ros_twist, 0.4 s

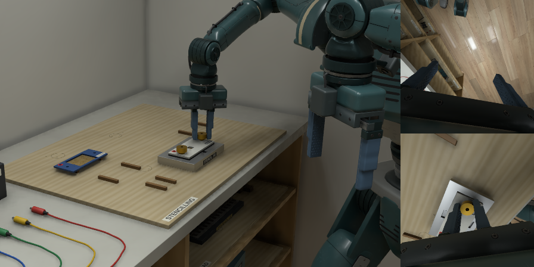R 276 -421 55, 0 0 -100, -98 18 0, 24. L 341 238 246, 0 0 -100, 0 100 0, 110. Base. Camera 819 887 567, -36 -87 -34, -93 37 2

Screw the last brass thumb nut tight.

right_twist: {linear: {x: 0.002, y: 0.000, z: 0.000}, angular: {x: 0.00, y: 0.00, z: -2.23}}
right_gripper: {position: 0.014}
left_twist: {linear: {x: 0.000, y: 0.000, z: 0.000}, angular: {x: 0.00, y: 0.00, z: 0.00}}
left_gripper: {position: 0.110}
cmd_vel: {linear: {x: 0.000, y: 0.000}, angular: {z: 0.000}}
